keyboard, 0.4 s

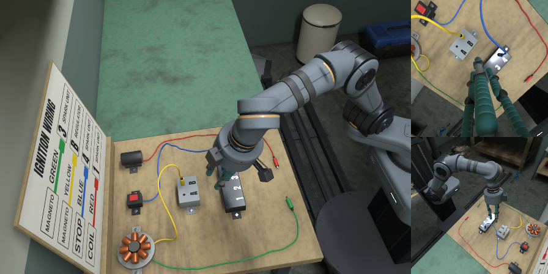R -9 772 491, -28 95 15, 0 -15 99, 33. Base. Camera 870, -4 78 63, 100 5 0

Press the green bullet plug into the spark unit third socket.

> d46 r3 s17 i11 q10 l7 z3
